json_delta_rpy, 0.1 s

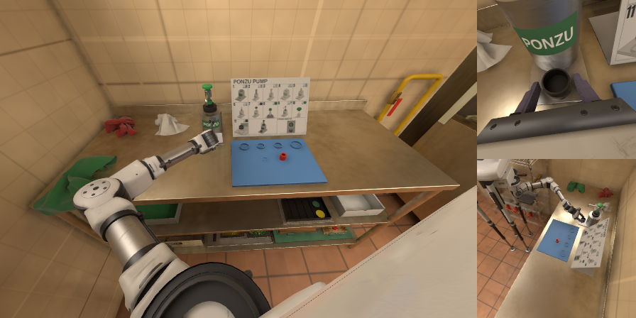R 924 -182 912, 78 -23 -58, -28 -96 0, 65. Base. Head -24 44. Camera 245 -34 1420, 65 -29 -70, -41 -91 0

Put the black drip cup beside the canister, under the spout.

{"arm": {"position": {"x": -4.8, "y": 1.6, "z": 1.9}}}
